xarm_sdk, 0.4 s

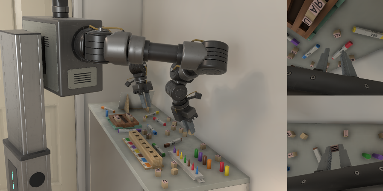R 489 -312 87, 44 -3 -90, -7 -100 0, 19. L 551 66 91, 7 -31 -95, 97 23 0, 29. Base. Camera -524 -1244 597, 61 75 -26, 78 -62 3
right.set_servo_cartesian([489.4, -311.7, 86.7, 179.8, -26.2, -4.0])
right.set_gripper_position(145)
left.set_servo_cartesian([551.1, 65.7, 90.7, -179.9, 18.8, 103.1])
left.set_gripper_position(223)
base.move(0.0, 0.0, 0.0)

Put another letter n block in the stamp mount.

right.set_servo_cartesian([465.9, -191.4, 86.9, 180.1, -26.4, 19.8])
right.set_gripper_position(61)
left.set_servo_cartesian([640.6, 13.4, 61.9, -179.9, 20.7, 123.6])
